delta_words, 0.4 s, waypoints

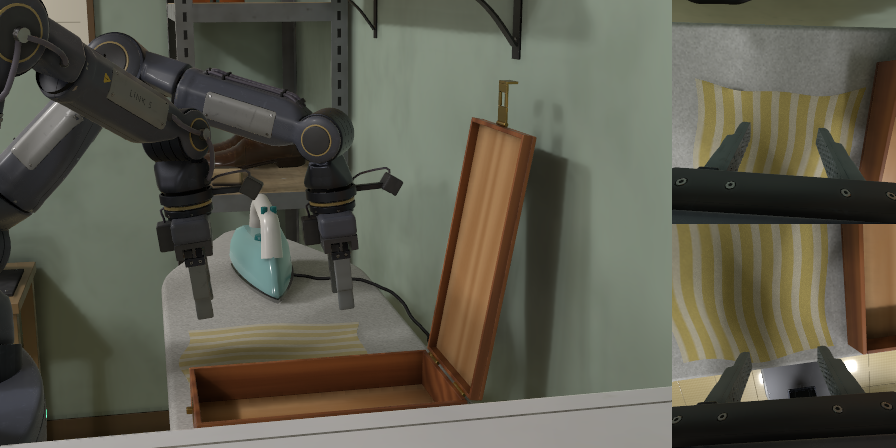R -178 387 1224, 12 99 1, 13 -1 -99, 70. L 6 397 1292, 10 99 1, 13 0 -99, 70. Base. Camera 1371, 0 23 97, 100 1 0

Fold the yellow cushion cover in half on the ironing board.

R left 4 down 11 away 45 tipright 1 L right 0 tipleft 1 B500500500
